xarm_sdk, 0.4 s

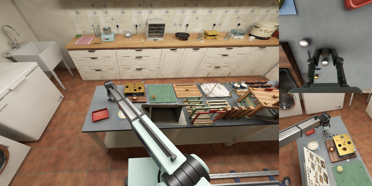R 744 420 19, 0 0 -100, -1 100 0, 37. Base. Head -2 48. Camera 34 167 900, 67 -3 -74, -4 -100 0
arm.set_servo_cartesian([743.5, 419.7, 19.0, 179.9, 0.0, -179.6])
arm.set_gripper_position(323)
base.move(0.0, 0.0, 0.0)
head.move(-2.5, 47.6)

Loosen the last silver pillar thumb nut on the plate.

arm.set_servo_cartesian([743.6, 419.3, 76.6, 179.9, 0.0, -190.1])
